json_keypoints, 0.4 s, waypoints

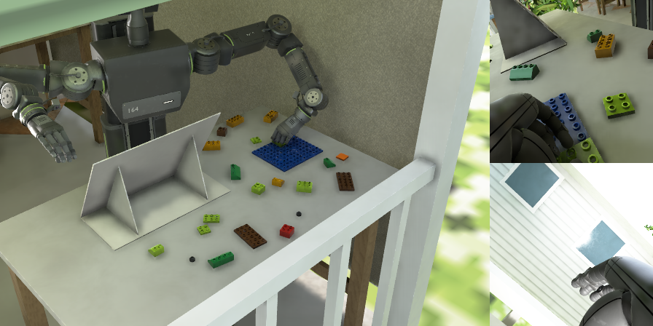R 470 -339 323, 48 13 -87, 84 22 50, 81, tips 13 -10 103, 18 89 104, 3 90 105, -11 90 102, -24 88 86. L 203 427 17, -36 -9 -93, -25 97 0, 6, tips 15 -26 90, 15 -53 91, 5 -37 61, -8 -34 54, -18 -33 48. Base. Camera 1721 -504 1077, -74 39 -55, 46 89 0
{"right": {"points": [412.3, -354.4, 427.2, 428.0, -350.0, 298.1, 512.3, -328.1, 348.2], "thumb": [12.5, -10.4, 103.3], "index": [17.7, 89.1, 104.2], "middle": [3.3, 89.7, 105.3], "ring": [-10.5, 90.0, 102.2], "little": [-23.7, 87.9, 85.7]}, "left": {"points": [246.1, 438.1, 128.7, 199.8, 439.2, 17.2, 206.3, 414.3, 17.3], "thumb": [14.9, -26.3, 90.0], "index": [15.1, -52.6, 91.0], "middle": [5.4, -36.7, 60.7], "ring": [-8.2, -34.2, 54.1], "little": [-17.9, -33.3, 48.5]}, "base": [0.0, 0.0, 0.000]}

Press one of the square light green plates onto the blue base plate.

{"right": {"points": [411.7, -355.1, 427.1, 427.5, -350.5, 298.1, 511.8, -328.7, 348.3], "thumb": [12.5, -10.3, 103.3], "index": [17.8, 89.0, 104.3], "middle": [3.3, 89.6, 105.3], "ring": [-10.6, 89.9, 102.2], "little": [-23.7, 87.8, 85.8]}, "left": {"points": [213.2, 397.4, 157.0, 167.4, 415.4, 45.4, 171.1, 372.0, 45.4], "thumb": [13.4, -13.1, 90.5], "index": [13.5, -65.5, 91.6], "middle": [5.4, -36.7, 62.7], "ring": [-8.2, -34.2, 55.5], "little": [-18.1, -33.2, 50.1]}, "base": [0.1, -0.1, 0.000]}
